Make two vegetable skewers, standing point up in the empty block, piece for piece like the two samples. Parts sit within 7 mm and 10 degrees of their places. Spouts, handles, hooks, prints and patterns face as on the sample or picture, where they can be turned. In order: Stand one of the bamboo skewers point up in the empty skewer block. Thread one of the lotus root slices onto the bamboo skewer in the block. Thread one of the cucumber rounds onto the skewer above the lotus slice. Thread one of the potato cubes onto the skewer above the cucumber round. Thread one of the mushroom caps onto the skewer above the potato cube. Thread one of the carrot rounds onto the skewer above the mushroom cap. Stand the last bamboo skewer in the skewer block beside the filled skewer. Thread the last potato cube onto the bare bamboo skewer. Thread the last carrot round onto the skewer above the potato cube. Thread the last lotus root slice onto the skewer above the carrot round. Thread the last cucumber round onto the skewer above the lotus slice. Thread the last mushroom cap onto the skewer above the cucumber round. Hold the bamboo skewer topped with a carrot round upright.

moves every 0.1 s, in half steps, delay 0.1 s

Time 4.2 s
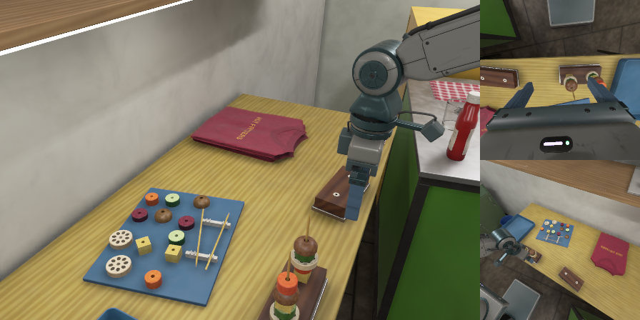C532 R553602388500600501460501409110e615509335

hold
B504500502
B515500507
B529500515
B543501522
B552501528
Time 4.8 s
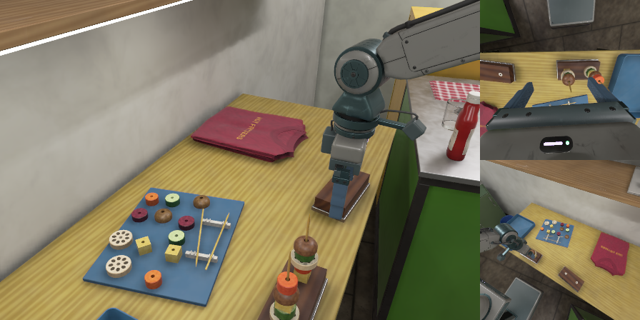C532 R540602388500600501463501407110e603509338

B558502530
R499500499 B560502530
B558502528
B551501523
B542501519
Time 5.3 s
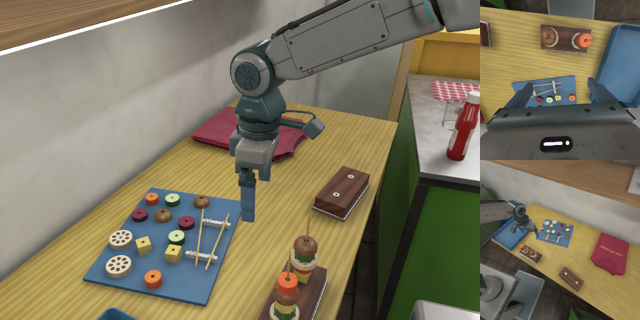C532 R505602387500600501473501404110e577509343

R504498502 B529500514
B515500508
hold
hold
hold
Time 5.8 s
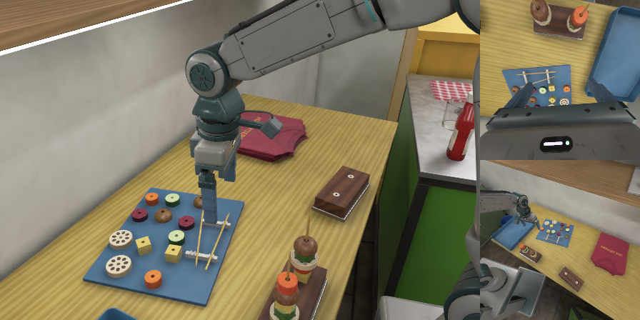C532 R493602387500600501476501403110e563509345

hold
hold
hold
R496498508501504502500
R491498521503508503500
R484496537507512505500
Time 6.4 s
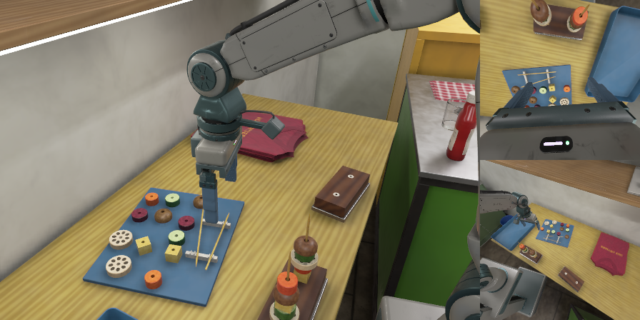C532 R493601387499600501475501403110e563509345

R479494552511518507500
R473490564513524510500
R471490571515526511500
R472490569512524511500
R475492560511520509500
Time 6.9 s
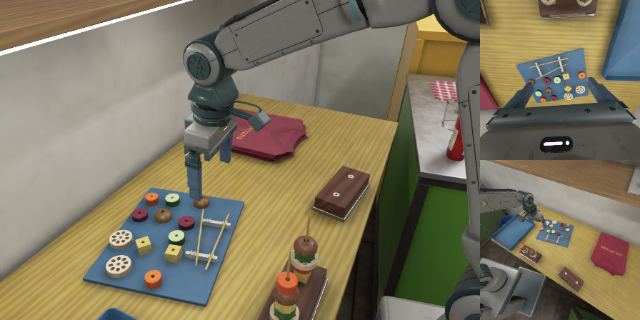C532 R486599404493599513456508411110e558511351

R482494544508516506500
R491496526505510503500
R496498511504504502500
hold
hold
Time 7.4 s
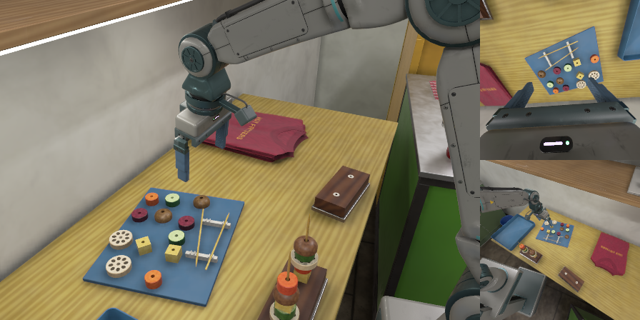C532 R483598412490598519446511416110e556512353

hold
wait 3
R500506503501504502497
R497516505504508505489
R495530510508516506500
R494544515512522508490
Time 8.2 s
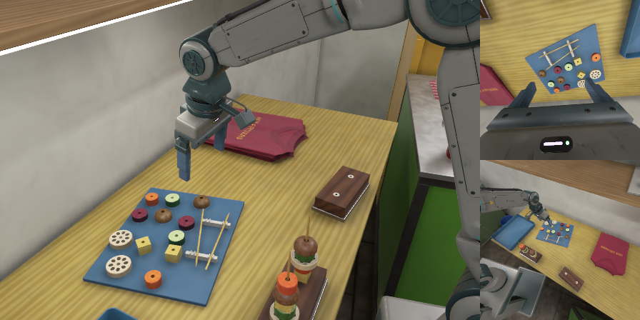C532 R482600413489597522442511419099e555513352

R494552518515528511500
R493554519516530513490
R493554519516530513500
R493556519516528513490
R494556518516530513500
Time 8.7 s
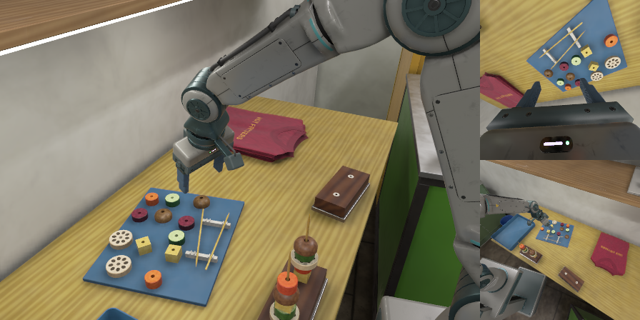C532 R480613417487592536424514437079e550514352

R494556518516530513490
R494556518516530513500
R496556519516530513490
R496554519516530513500
R497554518516530513490
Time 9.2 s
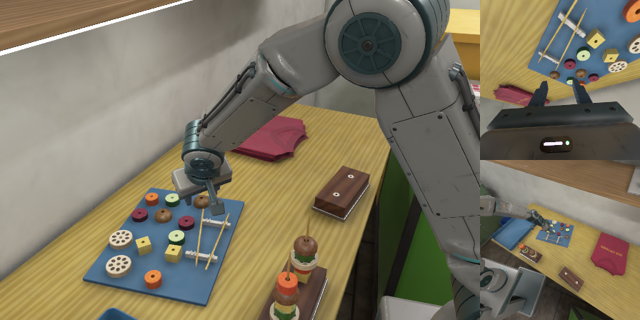C532 R479630423489583554407511465049e529524345

R497554518516532513500
R497554518516532513492
R496552517515528511500e424574454
R496546517515524511497e437572462
R498532513512518508500e454556471
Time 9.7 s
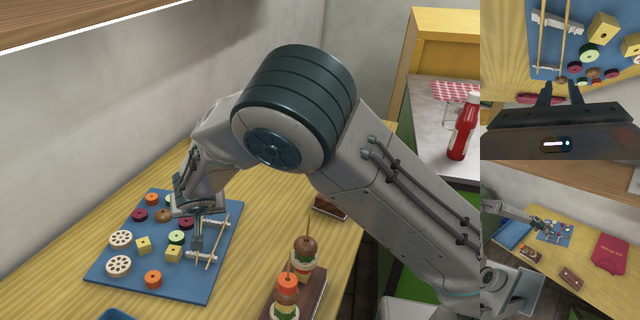C532 R477644427496575566401504490031e512538334

R500520506507512505500e473536481
R500508503
hold
hold
hold
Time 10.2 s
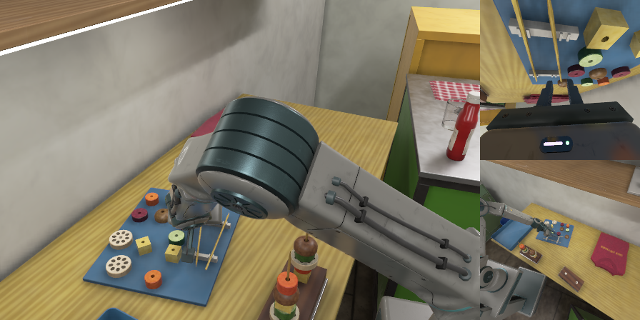C532 R477649429500571571400500500028e505547330

hold
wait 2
R500510497500500500495
R499522496500502500488
R499530496
R499530496
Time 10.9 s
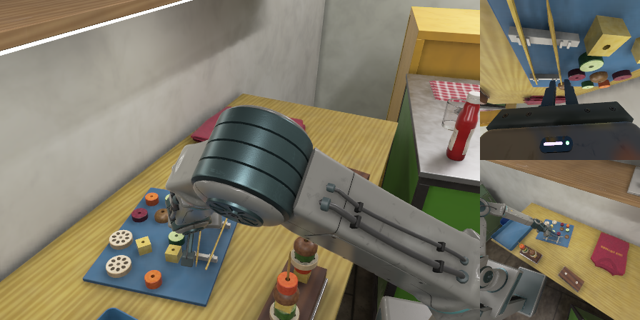C532 R477653429500571570400500501016e503550329

R500524497
R499516498
R500508500
hold
hold
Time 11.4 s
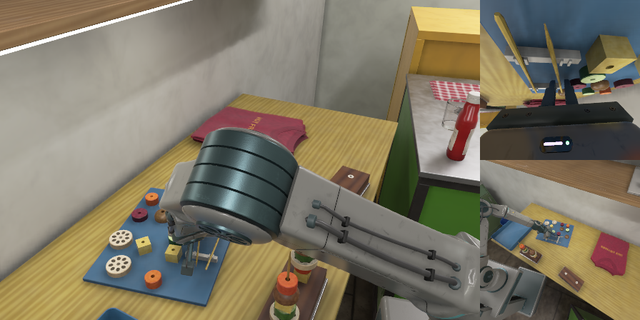C532 R477657428500571571400500501016e501554328

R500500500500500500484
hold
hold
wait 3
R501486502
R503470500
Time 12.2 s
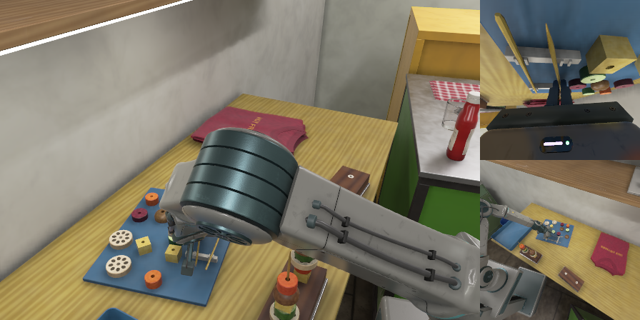C532 R477657428500571571400500501003e501554328

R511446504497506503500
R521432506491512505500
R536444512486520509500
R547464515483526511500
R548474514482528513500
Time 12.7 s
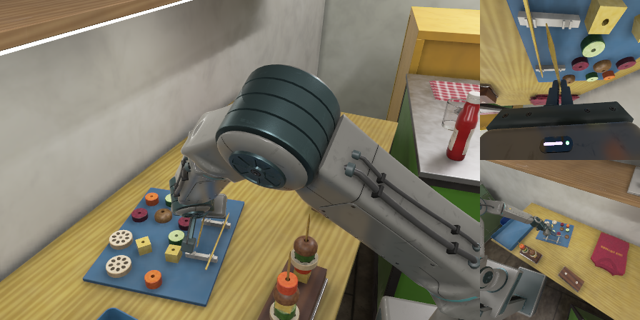C532 R483643430504576565401495512004e514536338

R551474514480528514500
R551476514480528514500
R550476516480528514500
R548476514479528512500
R548474514479528512500
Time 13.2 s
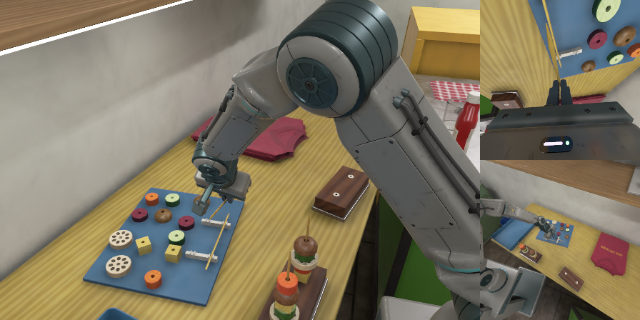C532 R495637434509586550408488537003e527527350

R548476514482528513500
R548476514482528513500
R547474515482528513500
R547474515480528514500
R547476515480528514500
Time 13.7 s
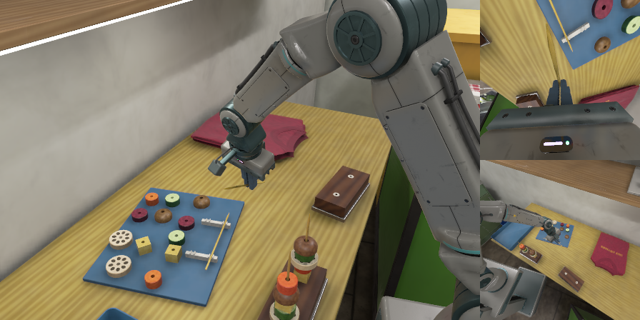C532 R509630438509594532423486562003e540521359

R548478514483528514500
R547480515484528516500
R547482515484528516500
R547484518486528517500
R548488520487528519500
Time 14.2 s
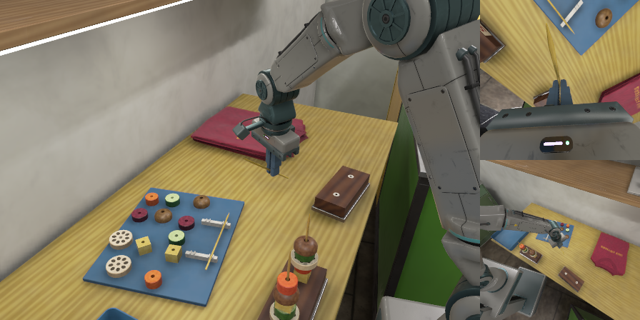C532 R523623442499599513447489584003e553518366

R547492518490528519500
R547496518493530519500
R547500518494530521500
R546502521495528522500e541496518
R545506522498528523500
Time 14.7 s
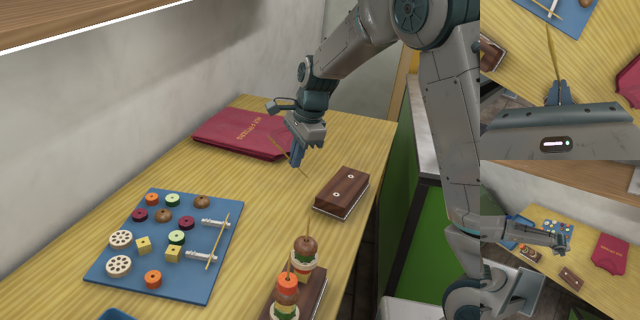C532 R535622447485599508471488595003e560518369

R545508522499528524500
R544510521501528523500
R545510522501528523500
R545510522501528523500
R545508522499528524500
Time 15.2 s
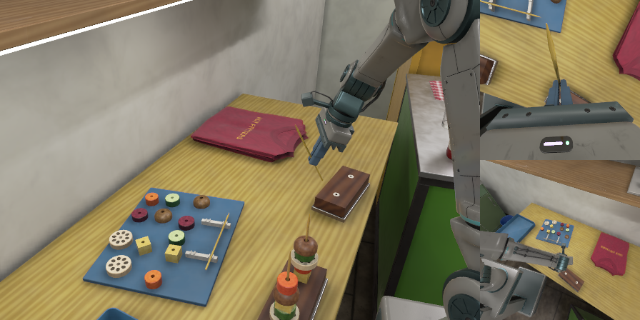C532 R548624453466593513500486599003e571517374

R545508522498528523500
R546508524500528521500
R545508522501528523500
R545508522501530523500
R546510524501530523500
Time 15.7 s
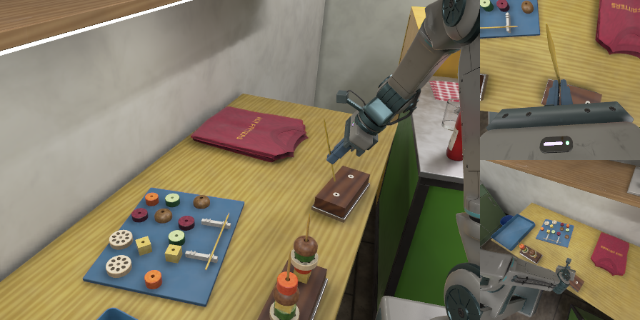C532 R560627459452584524529489595003e580519379

R546508524501528523500
R545508522500526521500
R541508520500524518500
R529504515502518514500
R518502509501510510500
